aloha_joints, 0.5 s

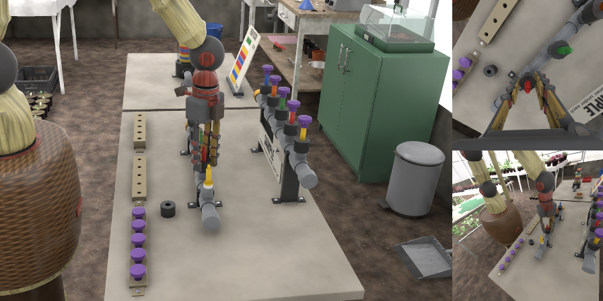R joints 0 7 37 99 1 37 39, 523 7 104, -1 1 -100, 64 77 0, 35. Torso joints 249. Camera 505 -1079 697, 6 89 -46, 100 -5 4
[-0.005, 0.121, 0.653, 1.735, 0.021, 0.638, 0.680, 0.26, 0.249]

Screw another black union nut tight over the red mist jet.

[-0.006, 0.122, 0.650, 1.737, 0.006, 0.634, 1.794, 0.19, 0.249]
